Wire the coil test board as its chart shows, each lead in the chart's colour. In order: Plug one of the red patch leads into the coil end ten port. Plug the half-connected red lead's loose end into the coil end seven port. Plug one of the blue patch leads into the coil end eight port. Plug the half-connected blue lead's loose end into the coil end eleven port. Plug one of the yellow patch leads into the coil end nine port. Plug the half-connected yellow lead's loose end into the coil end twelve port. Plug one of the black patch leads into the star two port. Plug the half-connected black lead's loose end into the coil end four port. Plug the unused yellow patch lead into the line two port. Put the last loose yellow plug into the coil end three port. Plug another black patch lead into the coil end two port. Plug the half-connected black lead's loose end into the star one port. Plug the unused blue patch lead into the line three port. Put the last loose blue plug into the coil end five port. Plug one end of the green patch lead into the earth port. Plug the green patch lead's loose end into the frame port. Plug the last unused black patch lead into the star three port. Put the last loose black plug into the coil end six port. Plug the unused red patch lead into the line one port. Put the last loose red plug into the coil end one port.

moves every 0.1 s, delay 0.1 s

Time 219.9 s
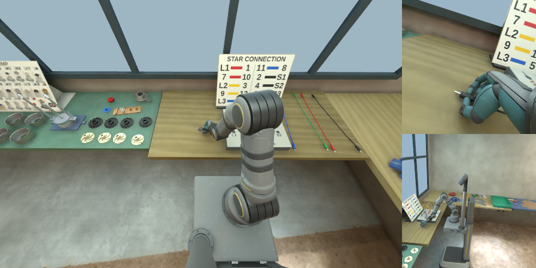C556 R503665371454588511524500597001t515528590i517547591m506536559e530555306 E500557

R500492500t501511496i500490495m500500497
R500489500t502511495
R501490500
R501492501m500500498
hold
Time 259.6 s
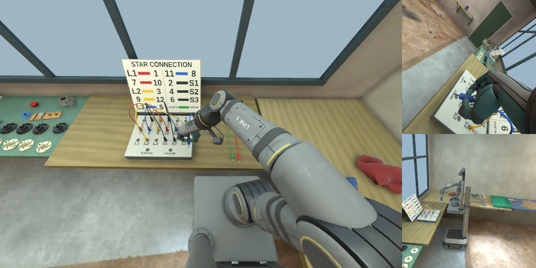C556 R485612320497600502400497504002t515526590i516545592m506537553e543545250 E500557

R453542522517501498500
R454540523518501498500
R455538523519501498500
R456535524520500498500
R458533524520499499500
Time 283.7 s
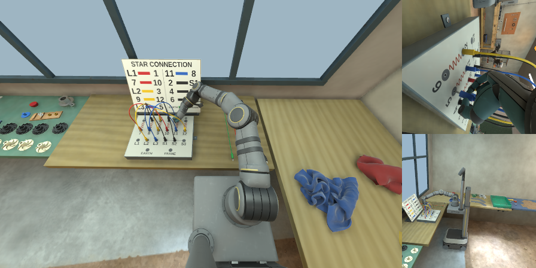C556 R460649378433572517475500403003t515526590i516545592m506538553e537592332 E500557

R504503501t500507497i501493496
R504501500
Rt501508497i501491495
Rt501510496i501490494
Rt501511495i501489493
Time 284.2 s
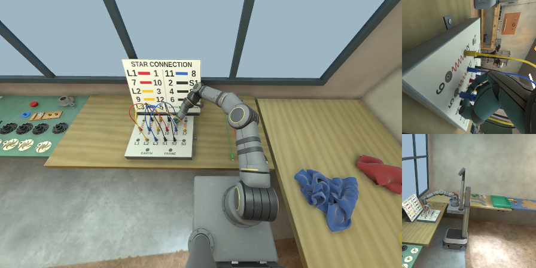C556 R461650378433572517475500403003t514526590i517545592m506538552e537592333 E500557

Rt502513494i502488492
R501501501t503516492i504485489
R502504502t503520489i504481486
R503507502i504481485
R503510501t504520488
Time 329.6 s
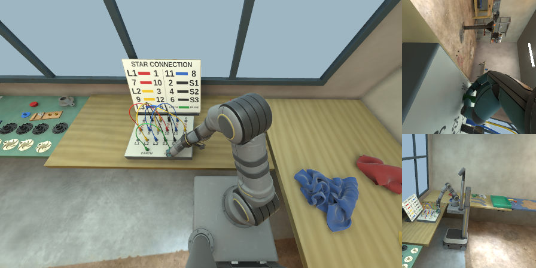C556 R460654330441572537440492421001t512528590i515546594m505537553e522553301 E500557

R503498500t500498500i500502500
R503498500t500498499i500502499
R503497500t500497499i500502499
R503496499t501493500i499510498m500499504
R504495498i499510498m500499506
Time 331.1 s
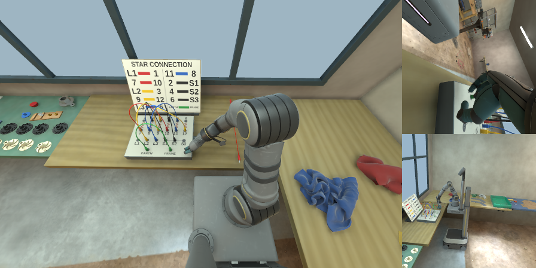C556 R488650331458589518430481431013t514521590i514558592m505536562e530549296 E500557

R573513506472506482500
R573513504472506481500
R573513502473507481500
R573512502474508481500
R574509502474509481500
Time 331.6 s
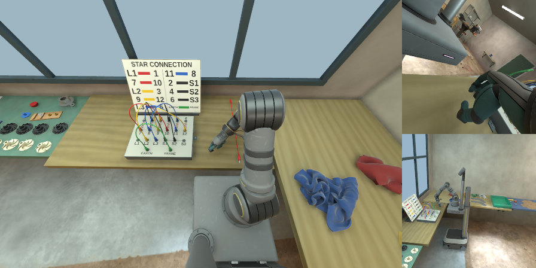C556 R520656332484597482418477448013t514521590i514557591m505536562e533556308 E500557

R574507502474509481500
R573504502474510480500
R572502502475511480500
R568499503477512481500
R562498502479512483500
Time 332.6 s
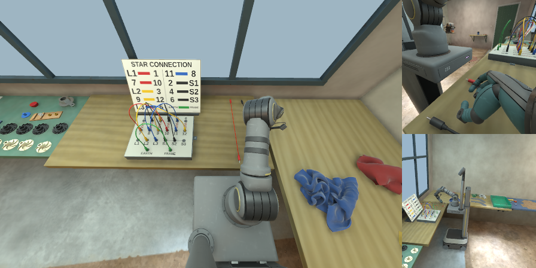C556 R571656332510570430401499485013t514521590i514557591m505536562e545580328 E500557

R503500500
hold
hold
R505501498t500498500i500502500
R510502496501499500500
R520505493t500498500
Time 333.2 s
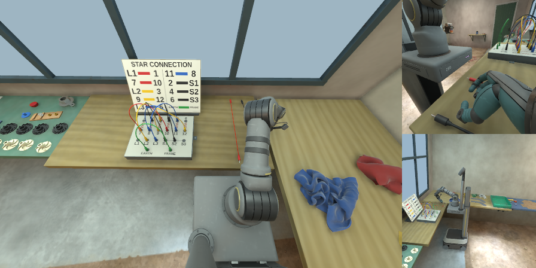C556 R573656332510569429401500486014t514521590i514558591m505536562e547581328 E500557

R526507491501498500500
R526510489501498500500
R522511489
R514511491501499500500
R507509494
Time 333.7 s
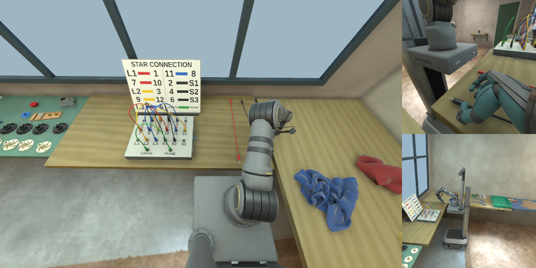C556 R583660328511570430401500484016t514519590i514559591m505536562e552584329 E500557

hold
hold
hold
hold
R497506493t500505500i500495500
R495511487
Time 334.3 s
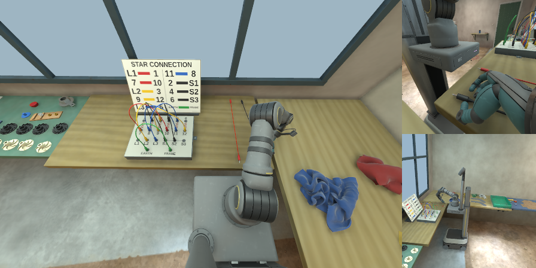C556 R584662327512571430401500483016t514519590i514559591m505536562e553585329 E500557

R495513488t501504500
R497510494t501502500i501495500
hold
Rt499497500i500496500
Ri500496501
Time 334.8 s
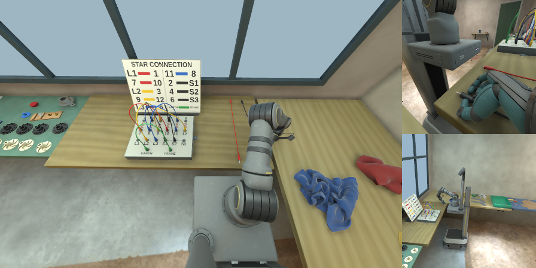C556 R582666323512571430401500483008t516524590i515552591m505536562e552585329 E500557

Ri500496501
Ri500496501
Ri500496500
Ri500495500
hold
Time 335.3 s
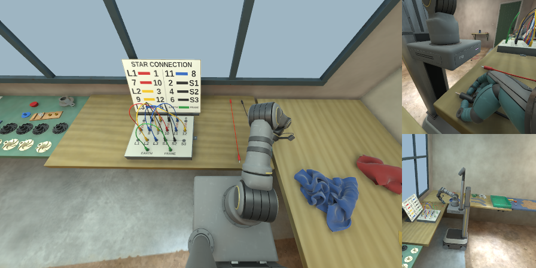C556 R582665323512571430401500483007t515522590i516547591m505536562e552585330 E500557

Ri501496501
Rt499501500i500499500
Rt500505499i501496498m500500498
Rt500509497i501493495m500500497
R501498500t500510497i502492495
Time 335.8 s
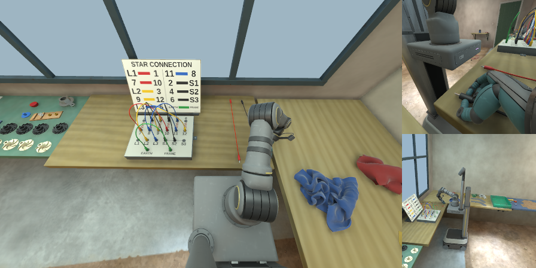C556 R582666323512571430401500483004t516524590i516544591m505536561e552585329 E500557

R501494500t500510496i502490494m500500497
R500491500
R500490500t500505498i502492496m500500497
R500493500
Rm500500497
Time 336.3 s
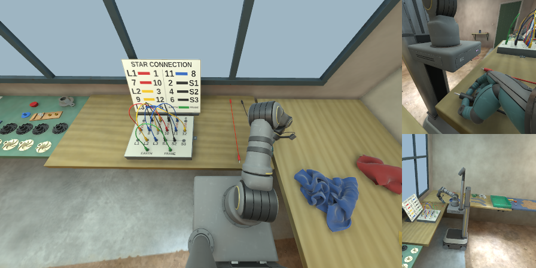C556 R582663323512571430401500483002t515526590i516545592m506537557e551584329 E500557

Rt499502499i501494497
R500499500i501494496m500500498
Rm500500498
Rt500502498
hold
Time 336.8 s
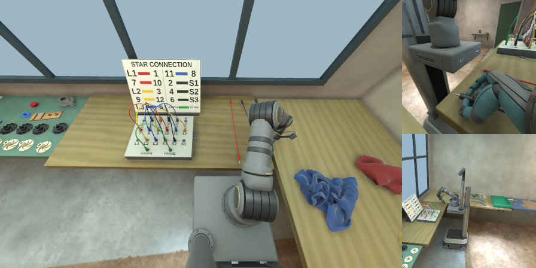C556 R582662323512571430401500483003t514526591i516545592m506537554e551583329 E500557

Rt500503498m500501499
R499496499502501501500i502493496
R497490498505501503500t501504498
R494479496511503506500
R490469493516504509500
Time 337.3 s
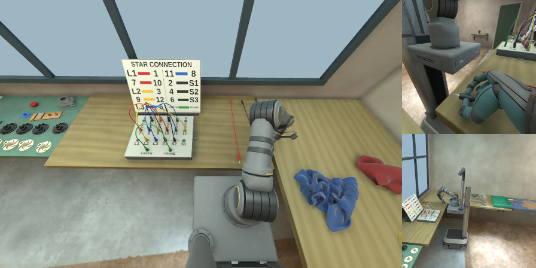C556 R582661323510573433401499484003t514526591i519545592m506538553e551582328 E500557

R484458490521506512500
R479450486524508515500t501505497i498492494
R473446483525508517500t502506497i499490494
R468447479525508519500t502508496i498489493
R460451477523505520500t502509495i498489492
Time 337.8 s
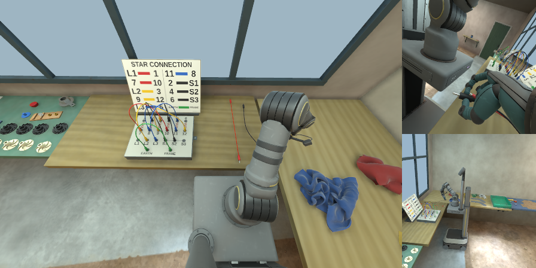C556 R573642318487591460402483491003t514526591i518544592m506538553e550561313 E500557

R454457474520502520500t502511494i502488491
R448465473516497519500t502512494i503487491
R443473473513492518500
R438481477510486516500
R435488481509482513500
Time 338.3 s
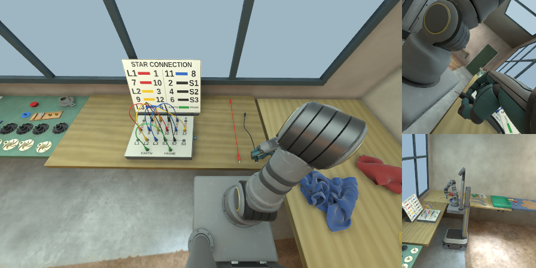C556 R550626308461591485411459481002t516526590i516544592m506538553e546545286 E500557

R433495489509479509500
R433501497511479507500
R434507509513481504500
R437512519516484503500
R441516529519489501500
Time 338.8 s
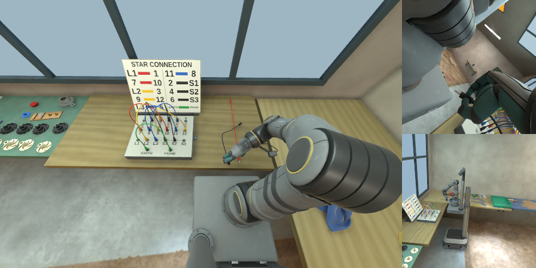C556 R521625305455589487426455450002t516526590i516544592m506538553e544543272 E500557

R445520536521493501500
R449522542523498501500
R451524545524502501500
R453525547525506501500
R455526547524507501500
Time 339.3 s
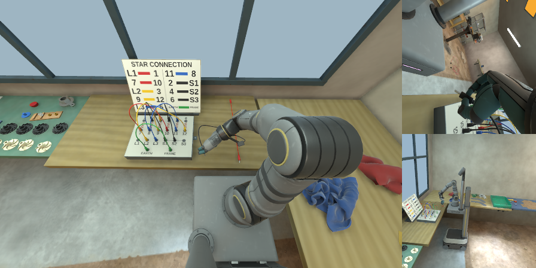C556 R498634322454588513431474433002t516526590i516544592m506538553e539543279 E500557

R459524544523508501500
R464522540521508501500
R470519533518507501500
R475516527515506501500
R480513522512505501500
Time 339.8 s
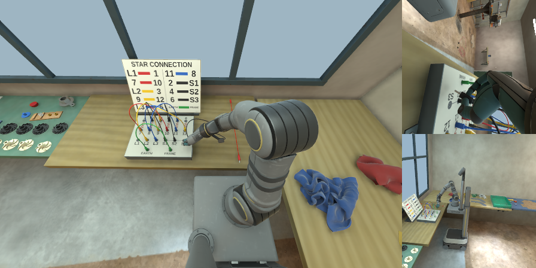C556 R482643340456578543424493435002t516526590i516544592m506538553e532546289 E500557

R484510517509504501500
R489507512507503500500
R493504508t500510495i503488492
R497502505503501500500t500506497i502492495
R499501502t499504498i501494496
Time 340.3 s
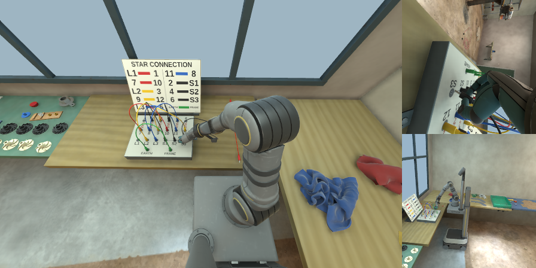C556 R476647346458572554421500439002t516526590i516544592m506538553e529548293 E500557

hold
hold
hold
R499501503
R497502505
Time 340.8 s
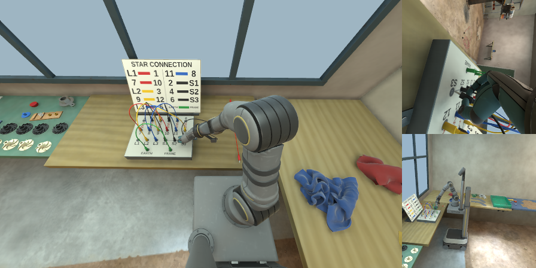C556 R475647346458572555421500439003t515526591i516545592m506538553e528548294 E500557

R497504505
R498504503
R500504501
R500503500
R501503500
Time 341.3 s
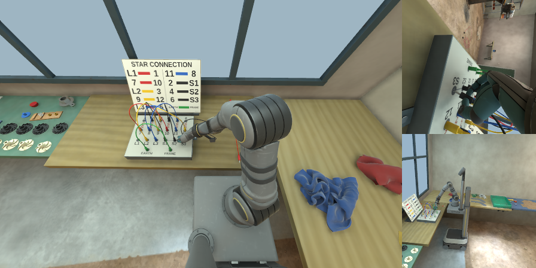C556 R474649347458572555421500439003t515526591i516545592m506538553e527549296 E500557

R501503499
R502502498
R502501496
R503501495
R503501495
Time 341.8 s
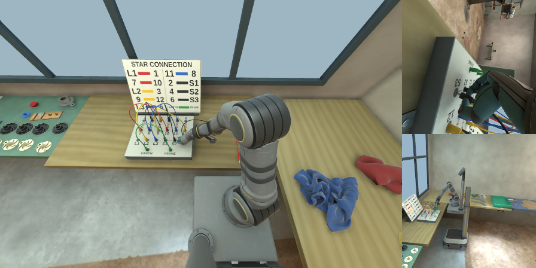C556 R475650346458572555421500439003t515526590i516545592m506538553e527550296 E500557

hold
Rt501504498i502492495
Rt501506497i502491494
Rt501507497i502489493
Rt501509496i501488492
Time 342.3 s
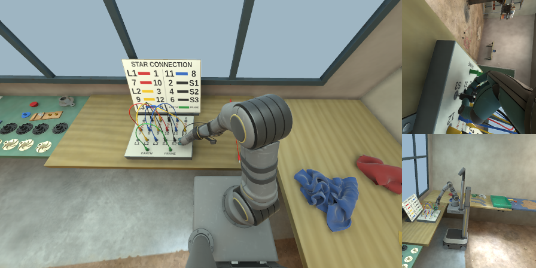C556 R475650345458572555421500439003t515526590i517545592m506538553e527549295 E500557

Rt501504498i501492495
hold
R501500500t501505497i502491494
R502503500t501507496i502490493
R503505500
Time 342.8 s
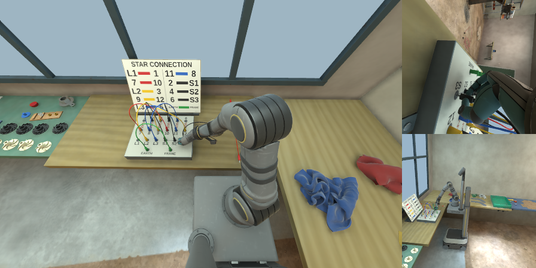C556 R475650345458572555421500439003t515526590i516545592m506538553e527549296 E500557

R503507501
R502508501t501509495i502487491
R501508500t501511494i503485489
R500508499t501513493i503483487
R502507499t502515492i504482486
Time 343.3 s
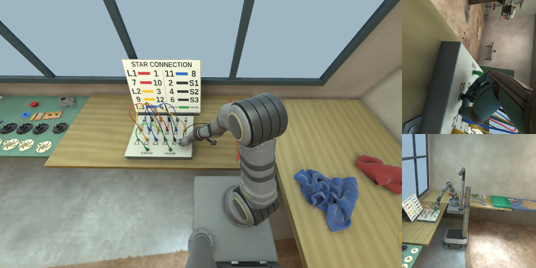C556 R475652345457572555421500439003t515526590i516545592m506538553e526550297 E500557

R504506500t503517491i505481484
R504505502
R504504504t504517490
R501504504
R500505504
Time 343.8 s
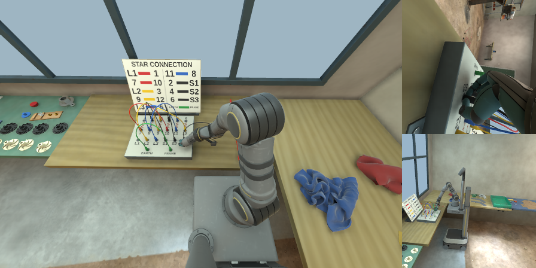C556 R476654345457572555421500438003t514526590i516546592m506538553e526551299 E500557

R501505502
R502505501
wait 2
R502503501t503516492i504482486
R502501501t502507497i502491495
Rt500499500i500499500
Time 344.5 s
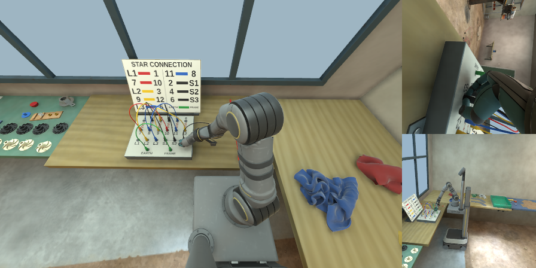C556 R475654345457572555421500439003t514526590i516546592m506538553e526551299 E500557

Ri500501500
Rt500498500i500502500
R501499502t500497500i500503500
R500494503t500496500i500504500
R499488504t500496500i499510499m500499504
R499488503t500499500m500500505
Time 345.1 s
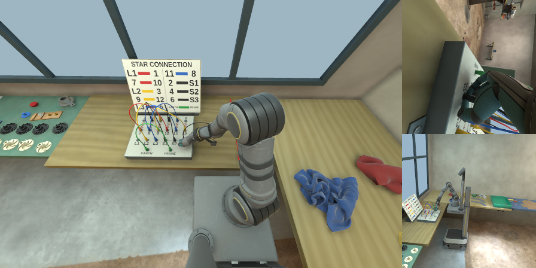C556 R476653346458572555421500439009t514522590i515550592m506538553e526551298 E500557

Rt500501500i499505499m500500505
Rt500502500m500500506
Ri500499500m499500506
Rm499500506
Rt500502500i500498500
R498504502t500504500i500495500m500500502
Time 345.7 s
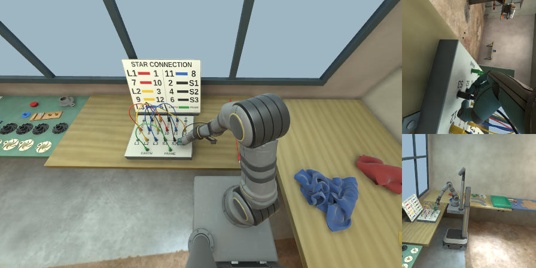C556 R475651346457572555421500439010t514523590i515556591m505536561e527550297 E500557

R497507503
Rt501503500i501495500
Rt501502500i501495500
R499505502t500497500i500495500
Ri500495500
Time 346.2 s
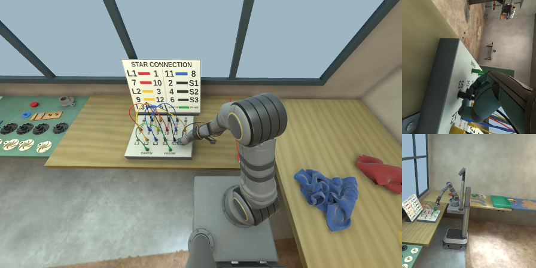C556 R475652347457572555421500439004t514526591i515549592m505536559e526550298 E500557

Ri500497500
Rt501507498i501495497m500501503
Rt502515494i503489492m500501500
Rt503520490i504485489m500500498
Ri503486490m500500498
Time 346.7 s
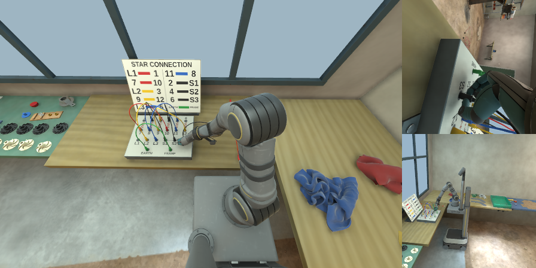C556 R474652346457572555421500439003t515526590i516545590m505538558e526551298 E500557

Rt502519490m500500498
Ri503485490m500500498
Rt503520489i504484489m500500498
R501504502t503521488i504482487m500500498
R502506501m500500498
R504506500t503521488m500500498
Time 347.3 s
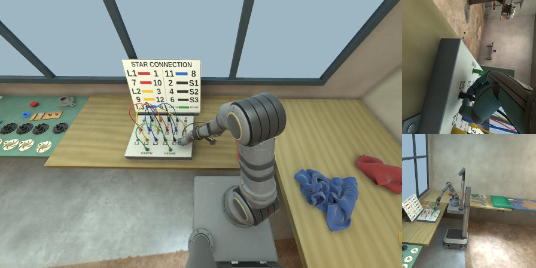C556 R475652346457572555421500439002t514527590i516546591m505538555e526551298 E500557

R506507500
R506507502e495504504
R505508505
R502508505
R500508505
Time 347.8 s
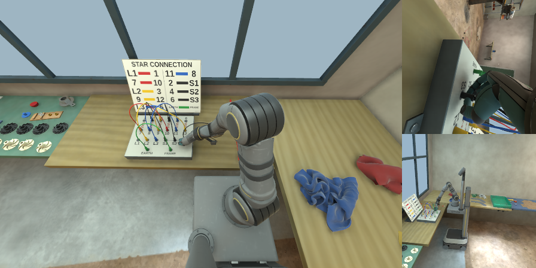C556 R476653346457572555421500439001t513529589i515547592m505538553e525551299 E500557

R500509504
R501509502
hold
hold
hold
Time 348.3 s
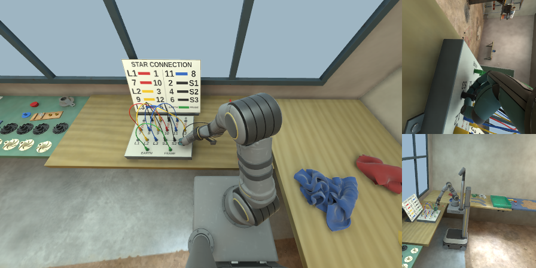C556 R475653347457571555421500439001t512529589i515548592m505538552e525551299 E500557

R502505502
R502501502
R501499502
R501498502i505479484
hold
hold
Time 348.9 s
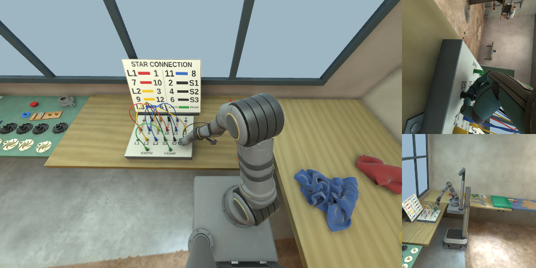C556 R475653346457572555421500439001t513529589i515547592m505538553e525551298 E500557

hold
R502499501t502510495i503488493
Rt499500500i500499500
R502498501t500499500i500501500
R502498501t500498500i500501500
R502498500t500498499i500501499
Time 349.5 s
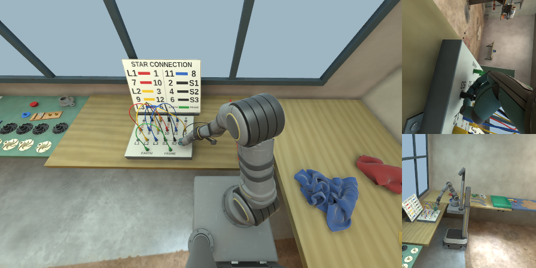C556 R476652346458572555421500439003t513528590i515549593m505538553e526551298 E500557

R502498499t500497500i500502499
R503497498t500492501i499509498m500499503
R504495497t500494501i499510498m500500505
R506491494t500497501i499506499m500500505
R509488492t501500500i500501500m500500505
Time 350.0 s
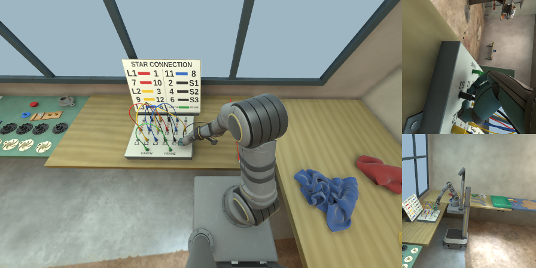C556 R476651346458572555421500439013t513521590i514557591m505537555e526550296 E500557

R514487491503500502500m500500504
R519488494506500503500m500499504
R526492499511499506500
R532496505514498508500
R538501511518498509500
